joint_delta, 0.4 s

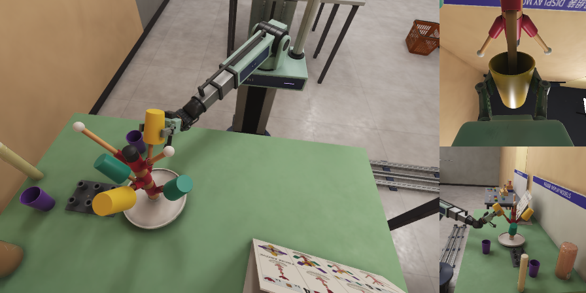R joints 34 80 74 74 156 -54 -149, 719 -367 290, 77 -13 62, 17 99 1, 61. Torso joints 668. Base. Camera 1118 -115 815, -57 -6 -82, -13 99 2

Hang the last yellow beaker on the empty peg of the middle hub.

R495486507507507490488497 B500500500
